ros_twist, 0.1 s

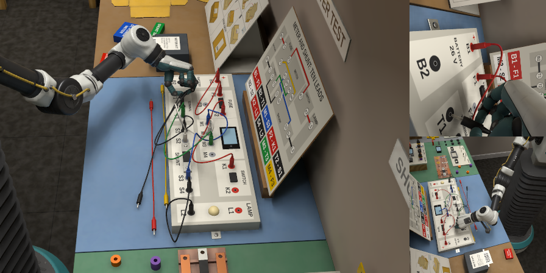R 460 -562 61, -46 -41 -79, 61 -79 5, 0, tips 19 35 106, 19 56 108, 7 45 62, -10 44 55, -22 42 50. Base. Camera -770 -922 1131, 70 17 -69, 27 -96 3

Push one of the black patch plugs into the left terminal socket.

twist: {linear: {x: 0.007, y: 0.005, z: -0.011}, angular: {x: -0.01, y: 0.04, z: -0.01}}
gripper: {position: 0.000}
thumb: {thumb_x: 0.000, thumb_y: 0.000, thumb_z: 0.000}
index: {index_x: 0.000, index_y: 0.000, index_z: 0.000}
middle: {middle_x: 0.000, middle_y: 0.000, middle_z: 0.000}
ring: {ring_x: 0.000, ring_y: 0.000, ring_z: 0.000}
little: {little_x: 0.000, little_y: 0.000, little_z: 0.000}
cmd_vel: {linear: {x: 0.000, y: 0.000}, angular: {z: 0.00}}
